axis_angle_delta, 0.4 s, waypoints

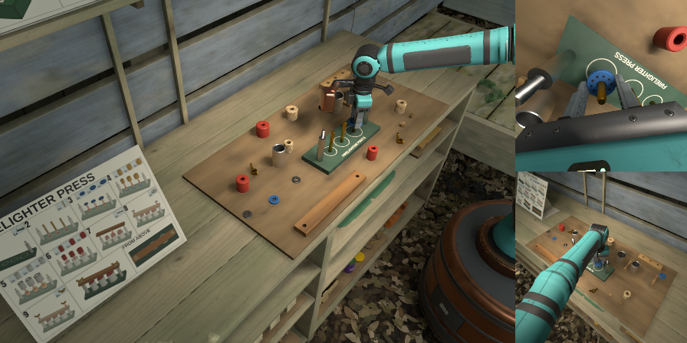R 712 44 78, -1 0 -100, -47 88 0, 44. Camera 513 1213 960, 31 -64 -70, -90 -44 0

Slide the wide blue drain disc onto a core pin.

position: -0.1 0.0 -3.7; rotation: 0.08 -1.00 0.04 0.2; gripper: 3.6
